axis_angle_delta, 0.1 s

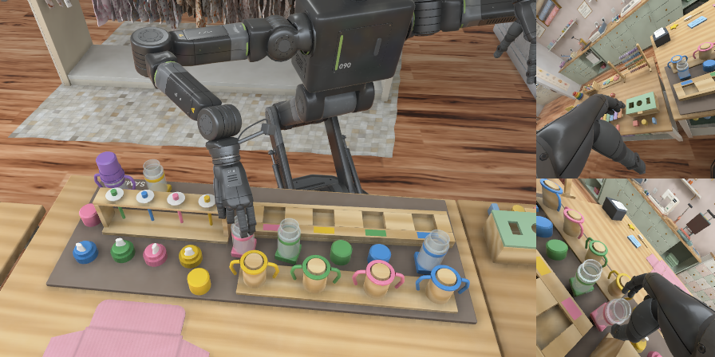R 446 -439 132, 0 -1 -100, 100 -2 0, 60, tips 15 10 124, 24 84 125, 6 84 125, -10 41 66, -21 39 60. L 373 244 351, 0 0 -100, -100 0 0, 96, tips 15 12 123, 21 -106 124, 4 -106 125, -13 -107 122, -28 -104 102. Base. Camera 1028 -556 855, -67 20 -71, 30 95 -1

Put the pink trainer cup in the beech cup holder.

right position: 0.1 -0.1 -2.8; rotation: 0.45 0.14 -0.88 0.1; gripper: 6.0; thumb: 0.0 0.0 0.0; index: 0.0 0.0 0.0; middle: 0.0 0.0 0.0; ring: 0.0 0.0 0.0; little: 0.0 0.0 0.0
left position: 0.0 0.0 0.0; rotation: 0.38 0.92 0.00 0.1
base: 0.0 0.0 0.0
